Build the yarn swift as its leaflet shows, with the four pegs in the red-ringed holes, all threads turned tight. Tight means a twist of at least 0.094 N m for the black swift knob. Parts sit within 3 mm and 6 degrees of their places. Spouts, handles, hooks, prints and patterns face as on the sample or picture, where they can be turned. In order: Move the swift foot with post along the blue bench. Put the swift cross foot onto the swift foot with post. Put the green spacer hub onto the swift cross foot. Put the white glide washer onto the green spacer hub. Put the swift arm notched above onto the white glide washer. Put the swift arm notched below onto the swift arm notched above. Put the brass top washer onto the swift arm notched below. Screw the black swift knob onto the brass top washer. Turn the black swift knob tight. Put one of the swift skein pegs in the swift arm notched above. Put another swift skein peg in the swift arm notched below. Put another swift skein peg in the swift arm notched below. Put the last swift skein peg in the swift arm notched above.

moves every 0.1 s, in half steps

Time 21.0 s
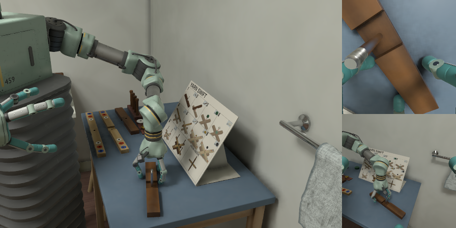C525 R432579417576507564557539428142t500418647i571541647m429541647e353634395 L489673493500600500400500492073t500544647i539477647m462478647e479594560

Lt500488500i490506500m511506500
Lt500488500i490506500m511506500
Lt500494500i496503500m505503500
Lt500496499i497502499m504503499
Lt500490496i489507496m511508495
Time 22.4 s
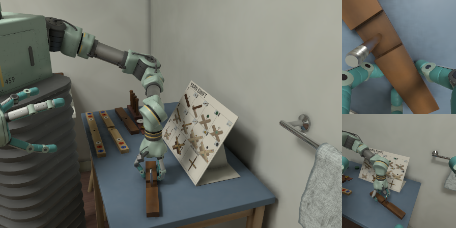C525 R432579417576507564557539428142t500418647i571541647m429541647e353634395 L489672493500600500400500495043t500533646i522483645m478483645e479593560

L496492499500530498500
L494496500500536498500
L496500499500536500500
L496502499500528500500
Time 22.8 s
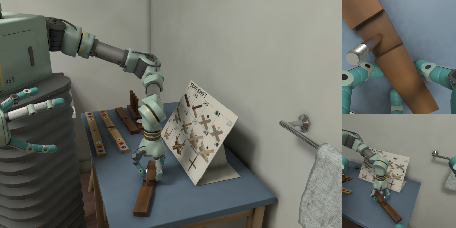C525 R432579417576507564557539428142t500418647i571541647m429541647e353634395 L488672493500600500401500514043t500533646i522483645m478483645e480592559

L496504501
L498502500498508500500
hold
hold
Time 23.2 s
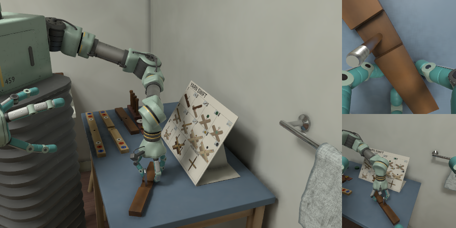C525 R432579417576507564557539428142t500418647i571541647m429541647e353634395 L488673492500600500402500519043t500533646i522483645m478483645e480592559

hold
Lt500486496i490509496m510510496
Lt500495499i497503499m504503499
Lt500501500i501500500m499500500
Lt500502500i502499500m498499500
Lt500503500i503499500m497499500
Lt500503500i504498500m496498500
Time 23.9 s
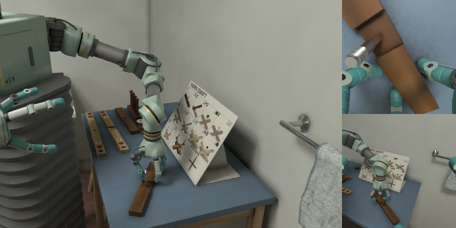C525 R432579417576507564557539428142t500418647i571541647m429541647e353634395 L488673492500600500402500519050t500537647i524482645m476481645e480592559

Lt500507500i510497501m490497501
Lt500504500i510498501m490498501
Lm492499501
Li504499501
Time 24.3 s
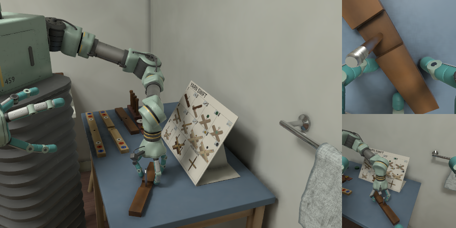C525 R432579417576507564557539428142t500418647i571541647m429541647e353634395 L488672492500600500402500519065t500541647i535479646m466479646e480592559

hold
Lm498500500
Li501500500
Lm499500500
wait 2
L499482502t500503500i503499500m497498500
L497460503
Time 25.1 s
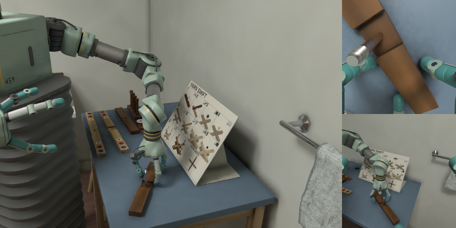C525 R432579417576507564557539428142t500418647i571541647m429541647e353634395 L488671493500600500402500519070t500543647i537478647m463479646e480591559

L499426502e512464507
L497398503502500500500e516448506
L494388510507498496500
L490396519515498492500
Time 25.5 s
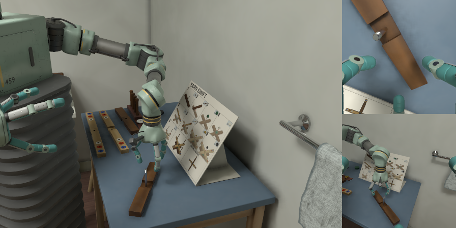C525 R432579417576507564557539428142t500418647i571541647m429541647e353634395 L488656493501600502402501518073t500544647i539478647m461478646e482584561

L486424534525494485500
L481450546533492483500
L479470557538490480500
L477480564541490481500
